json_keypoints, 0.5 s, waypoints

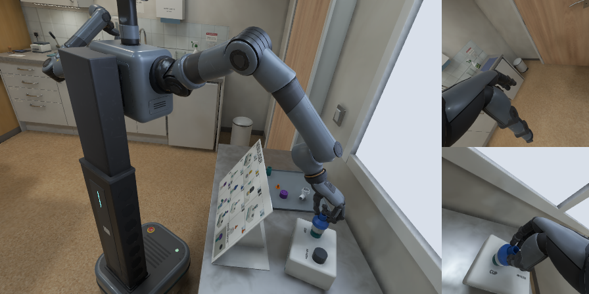R 172 -767 980, -2 0 -100, 7 -100 0, 21, tips 17 28 123, 25 64 125, 6 66 124, -13 40 67. L 343 494 1264, 0 0 -100, -100 0 0, 96, tips 17 13 122, 29 -106 123, 6 -107 125, -18 -107 121. Base. Camera -500 -783 1526, 72 47 -50, 59 -81 8
{"right": {"points": [174.0, -766.8, 1100.5, 170.4, -746.8, 980.4, 173.3, -787.7, 980.5], "thumb": [16.8, 27.7, 123.5], "index": [25.0, 64.1, 125.0], "middle": [5.6, 66.4, 124.3], "ring": [-13.1, 40.1, 66.6]}, "left": {"points": [342.8, 493.9, 1383.7, 284.8, 493.8, 1263.7, 400.8, 493.8, 1263.7], "thumb": [16.9, 12.7, 121.9], "index": [29.1, -106.0, 123.5], "middle": [5.6, -107.0, 124.6], "ring": [-18.0, -107.0, 121.0]}, "base": [0.0, 0.0, 0.000]}

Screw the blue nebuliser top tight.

{"right": {"points": [174.5, -768.4, 1100.2, 173.8, -757.5, 980.3, 171.8, -779.1, 980.3], "thumb": [16.7, 30.6, 123.3], "index": [24.8, 59.1, 124.2], "middle": [5.6, 60.5, 124.0], "ring": [-13.2, 40.0, 65.8]}, "left": {"points": [343.9, 493.8, 1383.5, 285.9, 493.7, 1263.5, 401.9, 493.7, 1263.5]}, "base": [0.3, 0.0, 0.000]}
